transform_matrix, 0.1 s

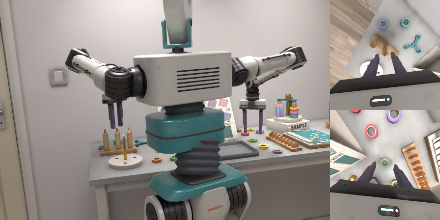R 306 -561 60, 0 0 -100, -80 -60 0, 66. L 552 104 146, 0 0 -100, 49 -87 -1, 44. Base. Camera -980 578 509, 88 -43 -19, -45 -89 -5
right matrix: 0.602 -0.798 -0.005 0.306 -0.798 -0.602 -0.001 -0.561 -0.002 0.004 -1.000 0.060; gripper: 0.066
left matrix: 0.869 0.494 -0.004 0.552 0.494 -0.869 0.005 0.104 -0.001 -0.006 -1.000 0.146; gripper: 0.044
base: 0.000 0.000 0.000

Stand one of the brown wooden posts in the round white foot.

right matrix: 0.602 -0.798 -0.005 0.306 -0.798 -0.602 -0.001 -0.561 -0.003 0.004 -1.000 0.060
left matrix: 0.869 0.495 -0.004 0.552 0.495 -0.869 0.004 0.106 -0.001 -0.005 -1.000 0.110
